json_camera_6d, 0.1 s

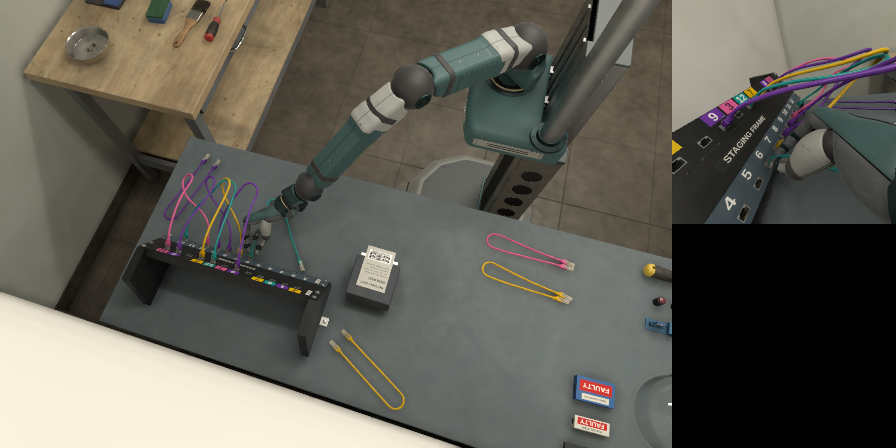R -228 69 1257, -23 94 25, -95 -28 15, 0, tips 16 36 124, 16 55 126, 6 44 68. Base. Camera 2090, -5 -38 -93
{"arm": {"position": [-0.228, 0.069, 1.257], "rotation": [-0.213, 0.198, -0.957, -0.949, -0.276, 0.154], "gripper": 0.000, "thumb": [0.016, 0.036, 0.124], "index": [0.016, 0.055, 0.126], "middle": [0.006, 0.044, 0.068]}, "base": [0.000, 0.000, 0.000]}

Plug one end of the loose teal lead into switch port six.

{"arm": {"position": [-0.227, 0.073, 1.259], "rotation": [-0.213, 0.198, -0.957, -0.949, -0.273, 0.155], "gripper": 0.000, "thumb": [0.016, 0.043, 0.122], "index": [0.018, 0.047, 0.123], "middle": [0.006, 0.044, 0.068]}, "base": [0.000, 0.000, 0.000]}
